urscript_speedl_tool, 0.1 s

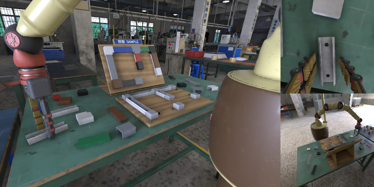R -308 282 400, 0 100 0, 75 0 -66, 52. Base. Camera 307, 1 36 93, 100 -2 0

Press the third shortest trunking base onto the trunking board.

speedl(in_tool([-0.003, 0.002, 0.001, 0.02, 0.03, 0.00]), a=5)
rq_move(232)
set_base([0.000, 0.000, 0.00])
